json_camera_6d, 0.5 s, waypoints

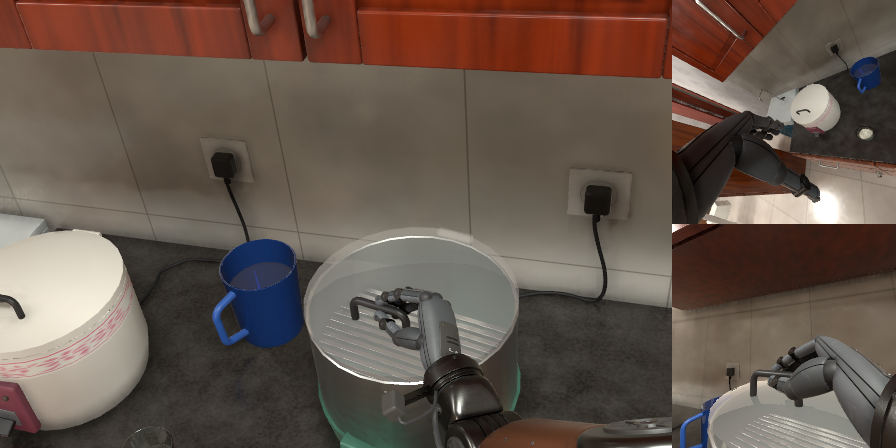R 57 100 979, -64 -11 76, 32 -94 12, 0, tips 13 31 104, 18 47 106, 4 41 105, -11 39 102. L -354 38 695, 13 78 61, 44 51 -74, 81, tips 13 10 103, 18 -89 104, 3 -89 105, -11 -90 102. Camera 1788, -13 -78 -61
{"right": {"position": [0.057, 0.100, 0.979], "rotation": [-0.700, -0.319, -0.639, 0.315, -0.941, 0.124], "gripper": 0.000, "thumb": [0.013, 0.031, 0.104], "index": [0.018, 0.047, 0.106], "middle": [0.004, 0.041, 0.105], "ring": [-0.011, 0.039, 0.102]}, "left": {"position": [-0.354, 0.038, 0.695], "rotation": [0.891, -0.362, 0.274, 0.436, 0.512, -0.740], "gripper": 0.081, "thumb": [0.013, 0.010, 0.103], "index": [0.018, -0.089, 0.104], "middle": [0.003, -0.089, 0.105], "ring": [-0.011, -0.090, 0.102]}}

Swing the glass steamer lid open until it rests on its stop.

{"right": {"position": [0.058, 0.077, 0.969], "rotation": [-0.682, -0.371, -0.631, 0.339, -0.924, 0.176], "gripper": 0.000, "thumb": [0.014, 0.046, 0.098], "index": [0.017, 0.036, 0.101], "middle": [0.004, 0.037, 0.103], "ring": [-0.011, 0.039, 0.102]}, "left": {"position": [-0.354, 0.039, 0.694], "rotation": [0.891, -0.362, 0.274, 0.435, 0.513, -0.740], "gripper": 0.081, "thumb": [0.013, 0.010, 0.103], "index": [0.018, -0.089, 0.104], "middle": [0.003, -0.089, 0.105], "ring": [-0.011, -0.090, 0.102]}}
